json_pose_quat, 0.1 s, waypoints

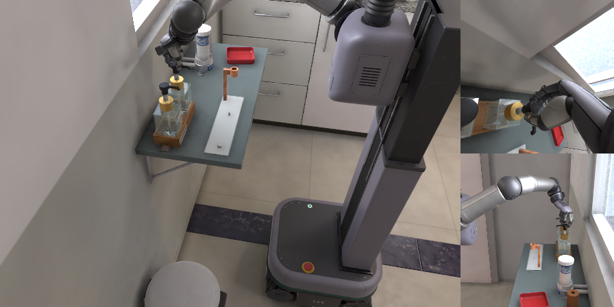R 543 60 177, -6 -8 -100, 71 -70 1, 18, tips 11 23 104, 20 53 105, 5 54 105, -8 36 47. Base. Camera 249 934 742, 11 -70 -70, -99 -17 1
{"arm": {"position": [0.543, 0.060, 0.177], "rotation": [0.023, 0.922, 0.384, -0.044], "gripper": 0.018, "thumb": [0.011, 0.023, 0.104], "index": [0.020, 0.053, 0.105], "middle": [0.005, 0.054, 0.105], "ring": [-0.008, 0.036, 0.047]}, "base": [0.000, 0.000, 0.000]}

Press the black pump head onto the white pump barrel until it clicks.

{"arm": {"position": [0.542, 0.060, 0.162], "rotation": [0.028, 0.920, 0.388, -0.055], "gripper": 0.003, "thumb": [0.014, 0.044, 0.097], "index": [0.019, 0.044, 0.102], "middle": [0.005, 0.044, 0.101], "ring": [-0.008, 0.035, 0.047]}}
